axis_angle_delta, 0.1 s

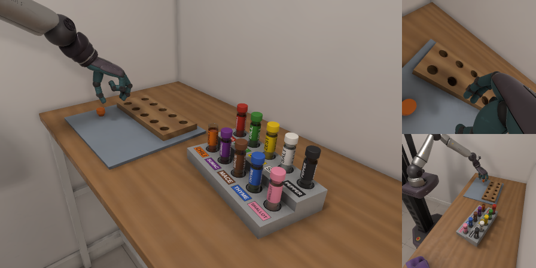R 512 373 100, 0 -1 -100, 99 -11 0, 44, tips 14 17 124, 24 76 125, 6 76 125, -10 40 66, -21 39 60. Base. Camera 184 -438 435, 57 67 -48, 77 -64 2

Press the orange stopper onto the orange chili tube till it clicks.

position: -1.1 6.5 -2.3; rotation: 0.86 0.04 0.51 0.2; gripper: 4.4; thumb: 0.0 0.0 0.0; index: 0.0 0.0 0.0; middle: 0.0 0.0 0.0; ring: 0.0 0.0 0.0; little: 0.0 0.0 0.0
base: 0.0 0.0 0.0
